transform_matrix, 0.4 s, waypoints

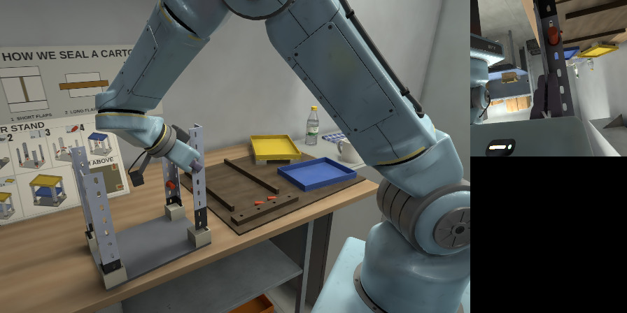R 491 46 221, -24 -67 -71, 94 -34 0, 2. Base. Camera 90 480 480, 52 -77 -38, -83 -56 -1
matrix: 0.238 0.942 -0.237 0.491 0.665 -0.336 -0.667 0.046 -0.708 0.001 -0.707 0.221; gripper: 0.002
base: 0.000 0.000 0.000

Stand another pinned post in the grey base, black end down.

matrix: 0.238 0.942 -0.237 0.490 0.664 -0.336 -0.668 0.047 -0.709 0.002 -0.705 0.215; gripper: 0.000
